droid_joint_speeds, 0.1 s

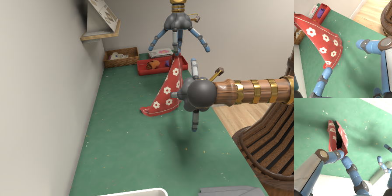R joints 26 93 -103 99 90 -69 7, 686 3 315, 6 12 -99, 41 90 14, 0, tips 0 -10 179, 141 0 160, -1 9 176, -140 0 160. L joints 58 48 -74 73 104 -91 -1, 670 238 207, -16 -83 -53, -98 19 -1, 90, tips 0 55 179, 139 0 161, 0 -55 179, -140 0 160. Torso joints 481. Base. Camera 866 926 644, 0 -85 -52, -99 7 -10

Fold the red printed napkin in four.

[0.15, -0.01, 0.00, 0.09, -0.03, 0.00, -0.06, 1.00, 0.000, 0.000, 0.000, 0.000, 0.000, 0.000, 0.000, 0.000, 0.000, 0.000, 0.000, 0.000, -0.13, 0.14, -0.11, 0.05, -0.18, -0.08, -0.06, 0.54, 0.000, 0.000, 0.000, 0.000, 0.000, 0.000, 0.000, 0.000, 0.000, 0.000, 0.000, 0.000, 0.000, 0.000, 0.000, 0.00]
